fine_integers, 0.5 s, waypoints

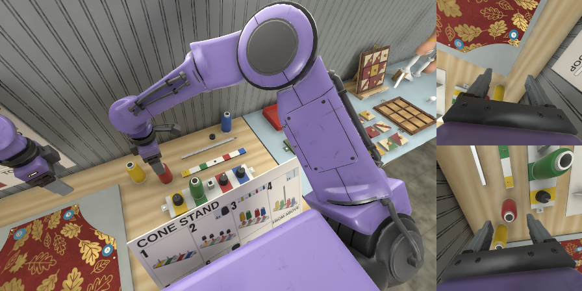R 476 23 135, 0 0 -100, -100 0 0, 72. L 500 277 172, 0 0 -100, 97 25 0, 72. Base. Head -25 54. Camera 117 -31 636, 53 -25 -81, -42 -91 0
47567,2318,13483,22202,-22213,37,7239,49985,27749,17175,-19205,-24827,27,7175,0,0,0,-4358,9416

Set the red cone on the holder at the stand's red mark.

47690,2329,6683,22203,-22221,34,7240,50004,27740,17176,-19204,-24826,23,7174,3,0,-1,-4349,9409
